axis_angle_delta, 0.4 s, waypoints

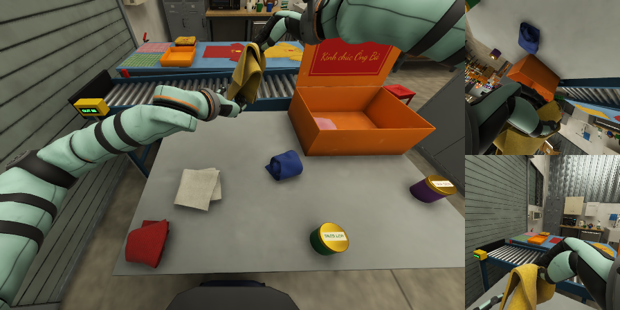R 637 -52 351, 12 73 -67, 97 5 24, 0, tips 7 34 103, 18 42 105, 1 48 107. L 612 6 251, 100 -9 -2, 8 86 50, 29, tips 12 -18 104, 17 -60 105, 4 -60 105. Base. Head 0 36. Camera 213 0 473, 64 0 -77, 0 -100 0

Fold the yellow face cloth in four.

right position: 0.0 0.0 0.0; gripper: 0.0; thumb: 1.1 3.7 -2.3; index: -0.3 -2.7 -1.7; middle: 0.4 -1.8 -1.0
left position: 0.0 0.0 0.0; gripper: 2.1; thumb: 0.0 -0.4 0.0; index: 0.0 0.4 0.0; middle: 0.0 0.5 0.0
